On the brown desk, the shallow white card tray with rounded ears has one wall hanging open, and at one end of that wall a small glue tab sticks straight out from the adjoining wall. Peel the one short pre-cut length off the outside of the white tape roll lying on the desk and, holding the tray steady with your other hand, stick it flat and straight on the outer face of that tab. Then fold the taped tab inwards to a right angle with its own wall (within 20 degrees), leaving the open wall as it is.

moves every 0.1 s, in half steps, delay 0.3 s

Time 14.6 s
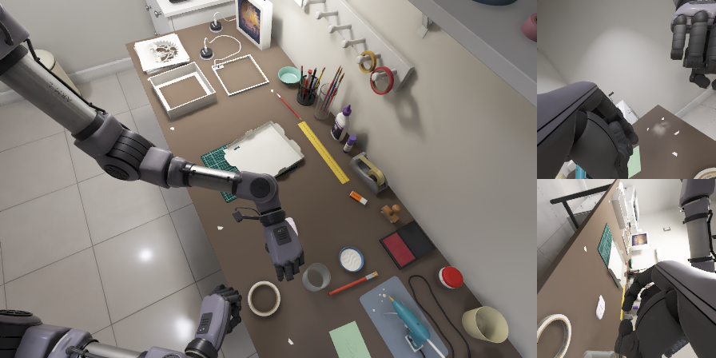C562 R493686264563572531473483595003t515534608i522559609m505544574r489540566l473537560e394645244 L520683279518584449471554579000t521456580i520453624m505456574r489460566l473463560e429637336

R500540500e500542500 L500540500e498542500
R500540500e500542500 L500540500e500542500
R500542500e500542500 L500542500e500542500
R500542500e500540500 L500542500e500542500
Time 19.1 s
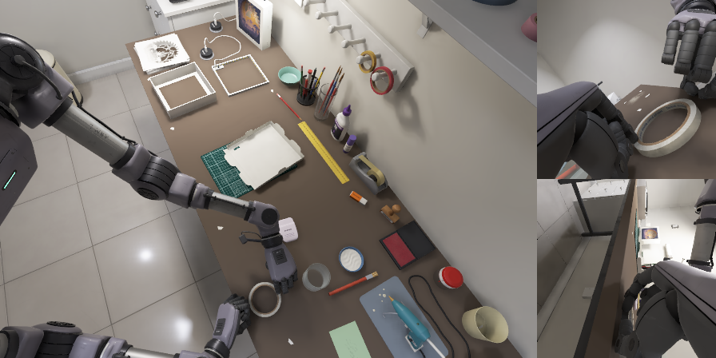C562 R499726263571562532474481595003t515534608i522559609m505544574r489540566l473537560e398674240 L521723276518584448473555579000t521456580i521452625m505456574r489460566l473463560e437662335

Li499509496
hold
Li499509496
Li499510496
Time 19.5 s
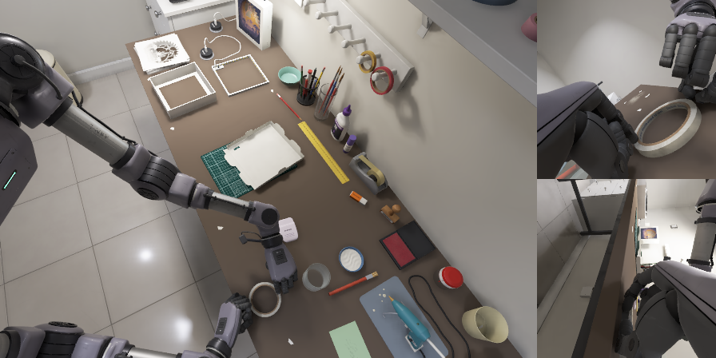C562 R500726264572561533473481594003t515534608i522559609m505544574r489540566l473537560e399674240 L521723276518584448473555579000t521456580i520452625m505456574r489460566l473463560e437662335

L492514504
hold
R496502502 L494514504i499510496
R494502502
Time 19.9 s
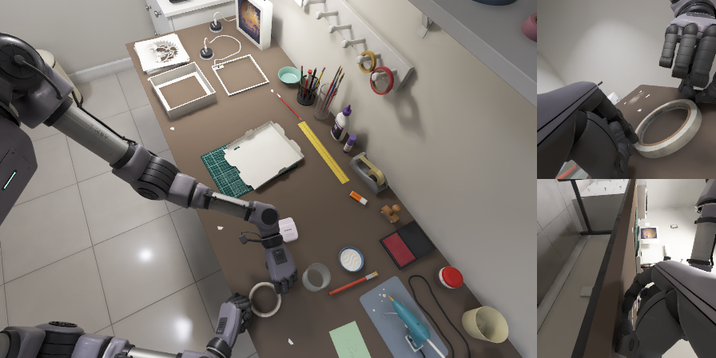C562 R500726264572562533473481594003t515534608i522559609m505544574r489540566l473537560e399674240 L521723276518584448473555579000t521456580i521452625m505456574r489460566l473463560e437662335

hold
hold
hold
R498502502
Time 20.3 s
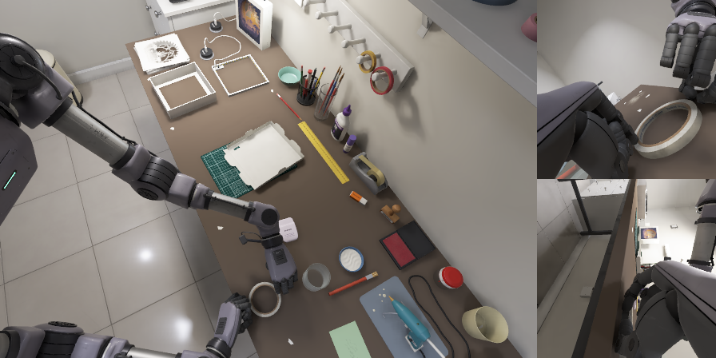C562 R500726264572561533473481594003t515534608i522559609m505544574r489540566l473537560e399674240 L521723276518584448473555579000t521456580i520453624m505456574r489460566l473463560e437662335

R502500504
R504500506 Li499508497
hold
R500500504
R502500504 Li499507497
hold
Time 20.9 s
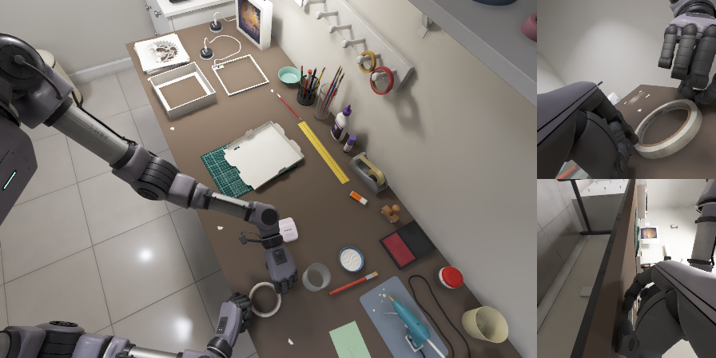C562 R500726264572562533473481594003t515534608i522559609m505544574r489540566l473537560e400674241 L521723276518584448473555579000t521456580i520453624m505456574r489460566l473463560e437662335

hold
Rt500503501i500497501
Rt500505501i500496501
Ri500495500 Li500506498
Rt500501499i500498499
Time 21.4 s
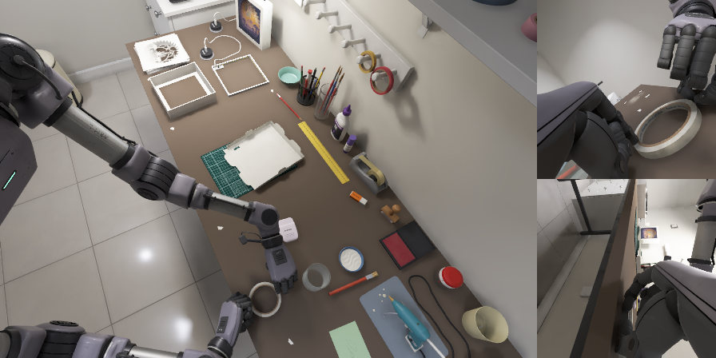C562 R501726264572562533473481594003t516534608i522559609m505544574r489540566l473537560e400674241 L521723276518584448473555579000t521456580i520454624m505456574r489460566l473463560e437662335

Ri500498498m500500498r500500498l500501498
Rm500500497r500500497
Rm500500497
Rl500500499
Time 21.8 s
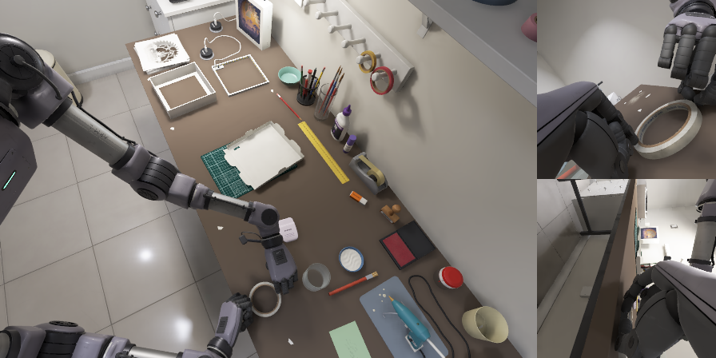C562 R500726264572562533473481594001t516535609i522558611m505544574r489540566l473537560e400674241 L521723276518584448473555579000t521456580i520453624m505456574r489460566l473463560e437662335

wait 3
R500500502
hold
R498502502 Li499508497
hold
R496500500
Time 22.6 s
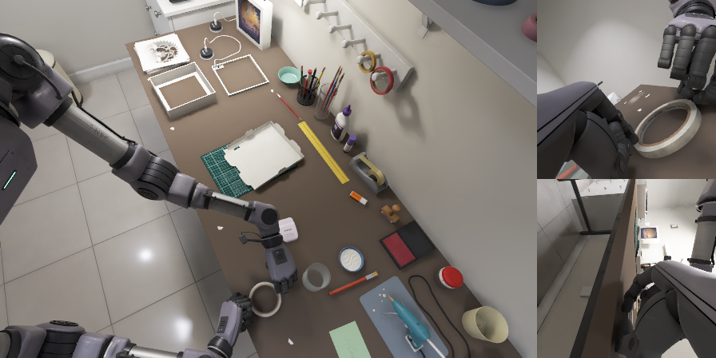C562 R501726265572562533473481594001t516534608i522558610m505544571r489540563l473538557e400674241 L521723276518584448473555579000t521456580i520453625m505456574r489460566l473463560e437662335

Li499507497
R492500500m500500499r500501499l500500499 Li500506497
R488496497
R484490495 L492512506
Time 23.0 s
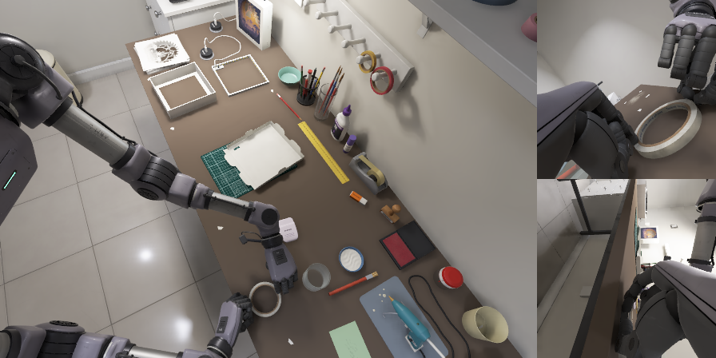C562 R500726264572561533473481594001t515534608i522557609m505544571r489540563l473538557e400674241 L521723276518584448473555579000t521456580i520453624m505456574r489460566l473463560e437662335

R484478495500494500500 L488492505
R486466497502488500500 L484470505
R486454501502482500500 L478452503499508510500i500501500
R484446503500478500500 L476444501497516518500i500496502
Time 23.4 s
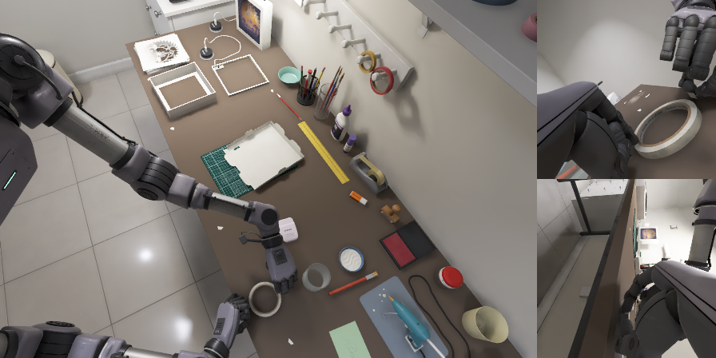C562 R498724263572562533473481594001t515534608i522557609m505544570r489541562l473538556e398674241 L521723276518584449473554579000t521457580i520455624m505456574r489460566l473463560e437663335

R480442509502476498500 L468444504497520522500i500495502
R473444515502474500500 L452448506497520524500i500498501
R467450518502474500500 L438454505497520524500i500499500
R467450520502476500500 L432458505497520522500
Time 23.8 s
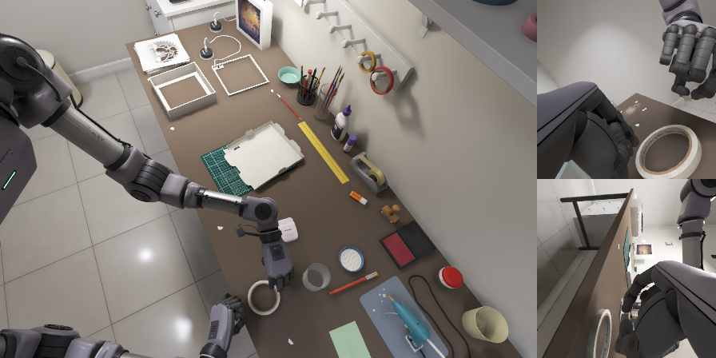C562 R494713264566561543460481589001t515534608i522557609m505544570r489541562l473538556e397675239 L515712277506585447474553581000t521457581i520455624m505456574r489460566l473463560e432666335

R471460521502482500500 L442468505497516518500
R477468517500486500500 L452478506497512514500
R488484509 L474488503
L492496500
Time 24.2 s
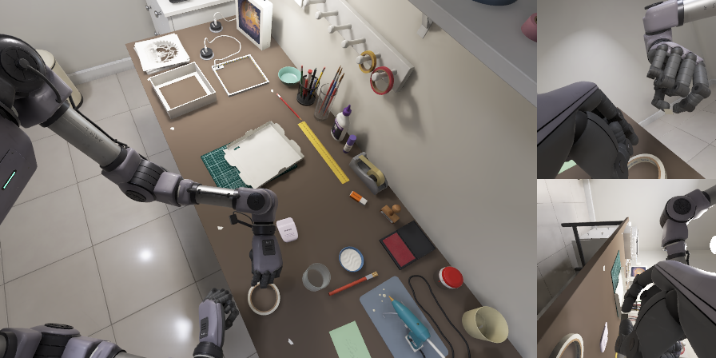C562 R487702269558560555444480581001t515534608i522557609m505544570r489541562l473538556e397675239 L501702278485583446478550584000t521456580i520454624m505456574r489460566l473463560e428668336

R502500500502500500500
hold
hold
hold
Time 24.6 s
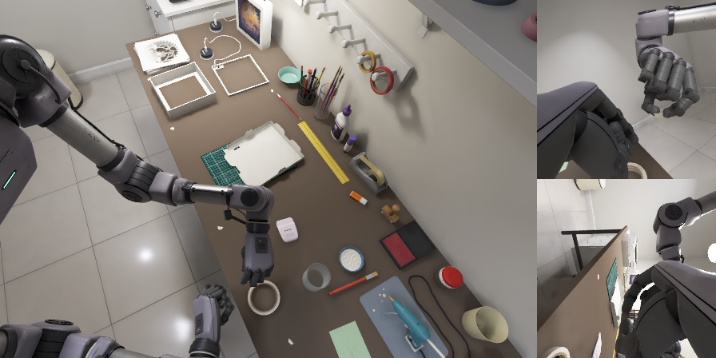C562 R485699270555560557441480578001t515534608i522557609m505544570r489541562l473538556e397675241 L496700279479582446478550584000t521456580i520453624m505456574r489460566l473463560e425670336

hold
R502500498
hold
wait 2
Li501494501m500504500
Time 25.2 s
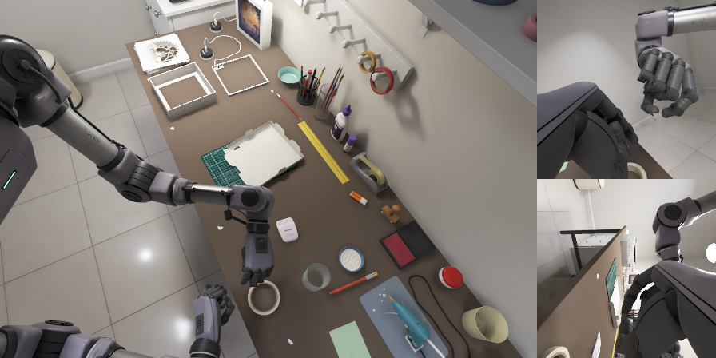C562 R485699270555560558441480578001t515534608i522557609m505544570r489541562l473538556e397675241 L496700279479582446479550584000t521456580i520453624m505456574r489460566l473463560e425670336

Lm500500505
Li501494501m500498507
Lm500498507
Lm500500505
Li500499500m500501504
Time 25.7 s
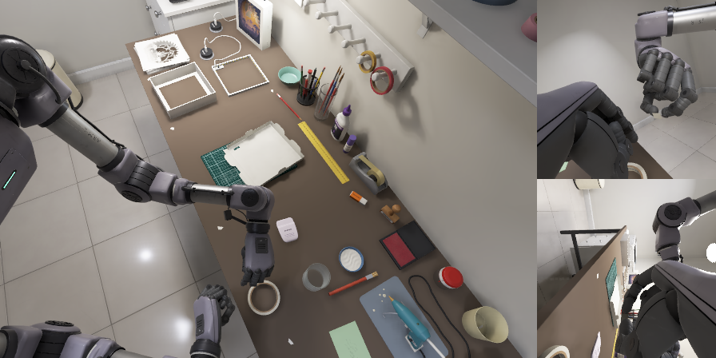C562 R485699270555560558441480578001t515534608i522557609m505544570r489541562l473538556e397675241 L496700279479582446479550584000t521456580i521449625m505459576r489460566l473463560e425670336

Lm500501504
Lm500501504
Lm500501504
Lm500500504
Lm500500504
Lm500500504
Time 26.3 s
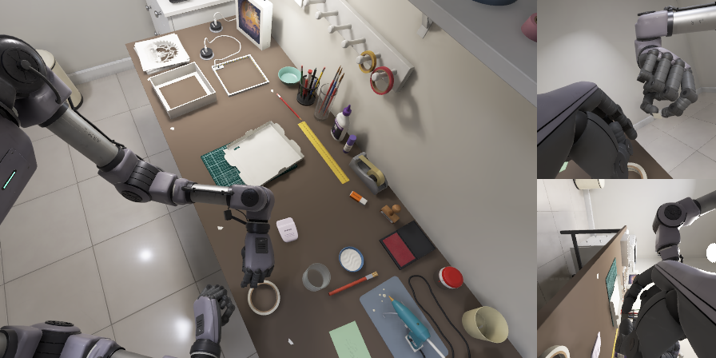C562 R485699270555560558441480578001t515534608i522557609m505544570r489541562l473538556e397675241 L496700279479582446479550584000t521456580i521446625m505458588r489460566l473463560e425670336

Lm500500504 B500500501
Lm500500504 B501498505
Lm500500504 B504496513
Lm500500504 B507493522
Lm500500504 B510491532
Lm500500504 B512488541
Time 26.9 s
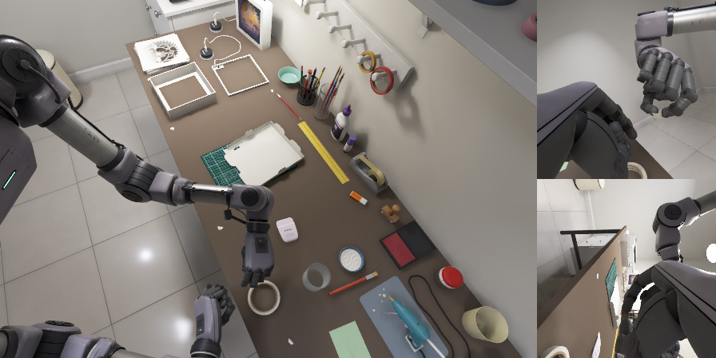C562 R485699271555560558440480578001t515534608i522557609m505544570r489541562l473538556e398675240 L496700279480582446478550584000t521456580i521446625m505458595r489460566l473463560e425670336

R502500500 Lm500500504 B515486548
Lm500499504 B517484556
Lm500499504 B519483562
Lm500499504 B521481568
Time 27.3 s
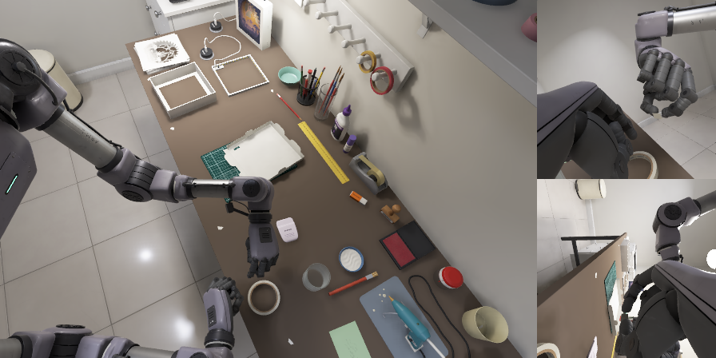C562 R491699277550560563434480572001t515534608i522557609m505544570r489541562l473538556e406675239 L501700286485582444471550581000t521456580i521446625m505458601r489460566l473463560e424670337

Lm500499504 B522480572
Lm500499504 B523480575
Lm500499504 B525479580
Lm500499504 B525478580
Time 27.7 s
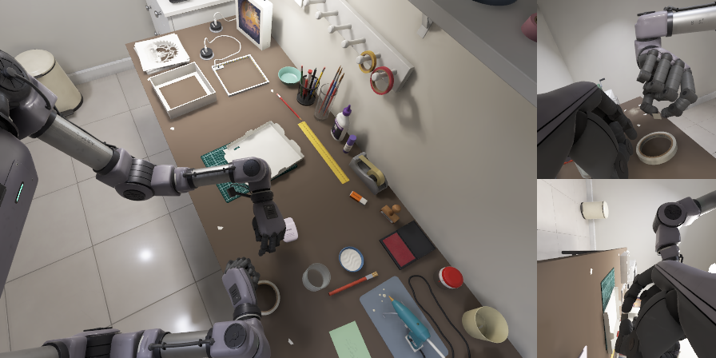C562 R500699291537560571421480558001t515534608i522557609m505544570r489541562l473538556e424674238 L508700303495582442456550575000t521456580i521446625m505457606r489460566l473463560e423670337

Lm500498504 B525478580
Lm500498504 B525478580
Lm500498504 B524478579
Lm500498504 B523480574
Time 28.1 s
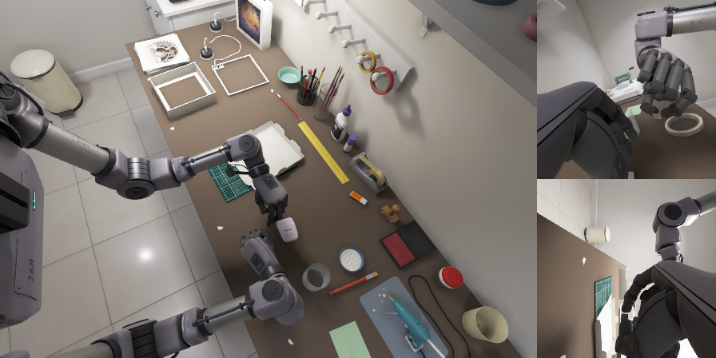C562 R507699312519560578410480538001t515534608i522557609m505544570r489541562l473538556e446674242 L512700325509582443439550562000t521456580i521446625m505456612r489460566l473463560e421670338

Lm500498504 B522481571
Lm500497504 B520482566
Lm500497504 B518483559
Lm500497503 B516485553
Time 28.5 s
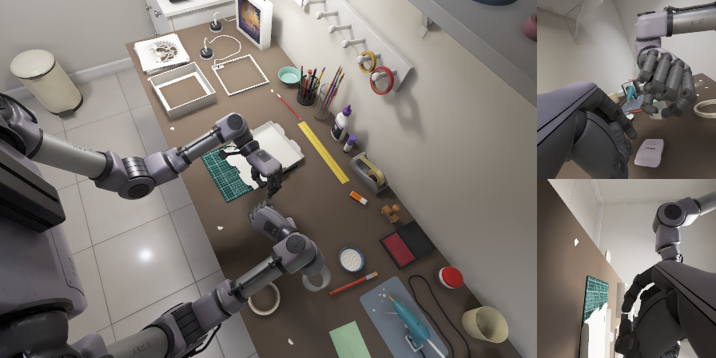C562 R509699333500560580403480515001t515535608i522557609m505544570r489541562l473538556e466674251 L511700347522582447426550546000t521456580i521446625m505453617r489460566l473463560e420670339

Lm500498502 B514487545
B511490537
B509492529
B506494519
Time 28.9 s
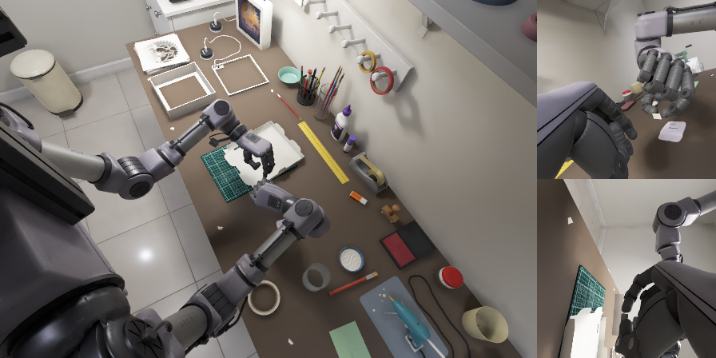C562 R507699350485560579402480497001t515535608i522557609m505544570r489541562l473538556e480674261 L507700364532582452419550531000t521456580i521446625m505449622r489460566l473463560e418670339

B503497510
hold
hold
hold
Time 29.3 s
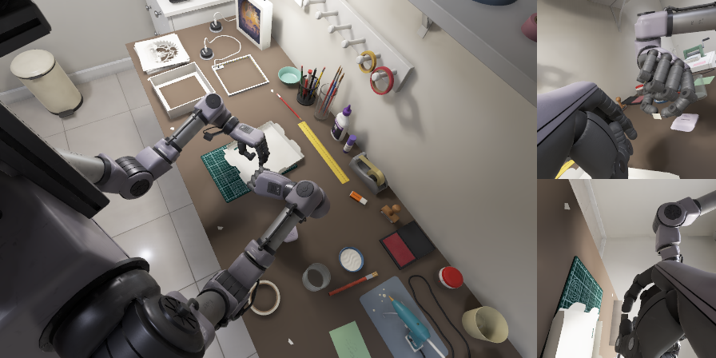C562 R505699358478560577403480488001t515535608i522557609m505544570r489541562l473538556e487674267 L503700372536582455417550524000t521456580i521446625m505448623r489460566l473463560e418670339

hold
R502528499500488500500 L495524487500506500500
R504558498498476501500 L488548472500512500500
R506570499498472501500 L487562471499514498500
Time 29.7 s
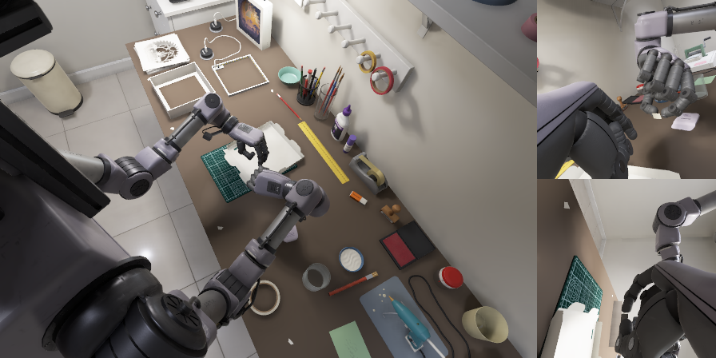C562 R505699358478560577403480488001t515535608i522557609m505544570r489541562l473538556e487674267 L503700372536582455417550523000t521456580i521446625m505448623r489460566l473463560e418670339

R506568499499472498500 L491562478499516498500
R502554499499476498500 L494554488500514500500
R500536500497484499500 L497536495500510500500
R499518498497492499500 L499518498
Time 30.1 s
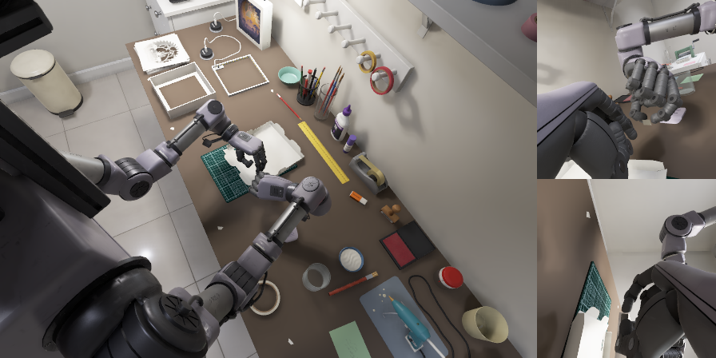C562 R505709358467560573406479474001t515535608i522557609m505544570r489541562l473538556e492672273 L501709367533581452419550529000t521456580i521446625m505448623r489460566l473463560e418670338

R499506498
hold
hold
R501508502 L501508497500502500500
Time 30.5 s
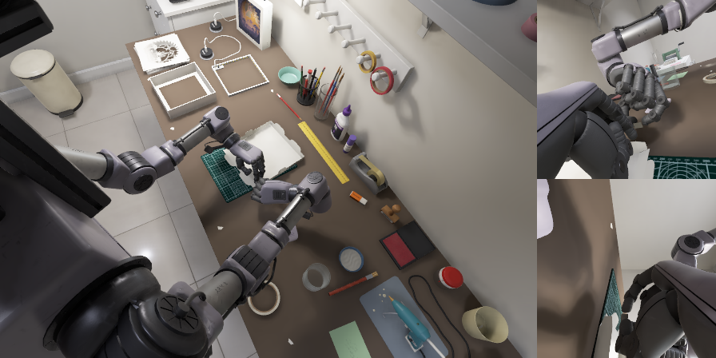C562 R505718358458561567410479462001t515535608i522557609m505544570r489541562l473538556e497668280 L500717366530581450421551535000t521456580i521446625m505448623r489460566l473463560e420668342

R500518500 L500518496
R499520503 L501520497
R497518504 L501518497
R496516505 L502514499
